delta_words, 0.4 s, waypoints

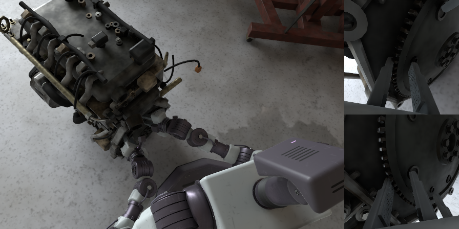R -41 1112 441, -69 59 41, 32 77 -55, 29. L -114 1149 363, -35 54 77, 75 65 -11, 28. Camera 1416, 8 92 39, 100 -8 0

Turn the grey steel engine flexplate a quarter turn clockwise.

R right 11 down 13 away 24 tipnear 2 cw 2 tipleft 2 close 29 L right 10 up 7 away 23 tipleft 2 close 28
